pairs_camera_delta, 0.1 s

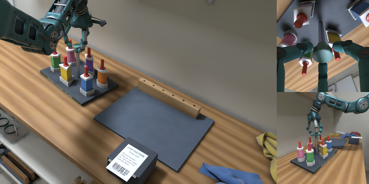R -259 -198 1084, -24 80 55, -41 43 -81, 42, tips 0 -30 152, 25 15 153, -25 15 153. Base. Camera 711, 10 -79 -61

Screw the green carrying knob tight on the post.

position x=+0 y=+0 z=+0 rotation rx=+0.4 ry=-0.2 rz=+0.0 thumb thumb_x=+0 thumb_y=+0 thumb_z=+0 index index_x=+0 index_y=+0 index_z=+0 middle middle_x=+1 middle_y=+0 middle_z=+0 | base forward=+0 left=+0 turn_left=+0.0
